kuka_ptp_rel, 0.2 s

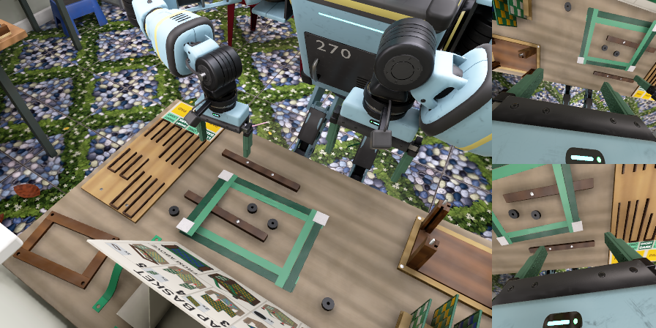R joints 114 45 -92 121 85 -86 71, 432 -168 140, 3 3 -100, 9 -100 -3, 110. L joints 113 33 -63 111 -84 114 -101, 442 143 292, 0 0 -100, 0 -100 0, 110. Torso joints 404. Base. Camera 881 183 758, -53 -34 -78, -54 84 0

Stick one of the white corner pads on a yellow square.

R: PTP_REL {A1 0.08, A2 0.09, A3 -0.19, A4 0.07, A5 1.08, A6 -1.39, A7 1.33}
L: PTP_REL {A1 -0.02, A2 0.05, A3 0.01, A4 0.01, A5 0.00, A6 -0.01, A7 -0.05}
